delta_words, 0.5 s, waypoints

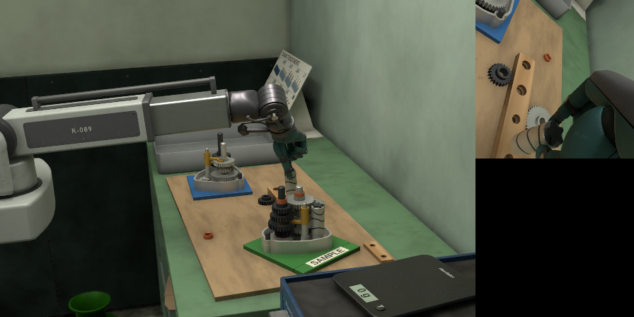R 109 558 1589, 19 98 -7, 19 3 98, 6, tips 15 28 121, 16 66 123, 7 32 72, -8 28 66, -16 31 57. Base. Camera 695, -1 31 95, 100 4 0

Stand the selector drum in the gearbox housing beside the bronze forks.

R left 77 up 24 away 71 ccw 20 tipright 4 close 6t502515495i502485497m500500499r500500497l500500500 B500500500
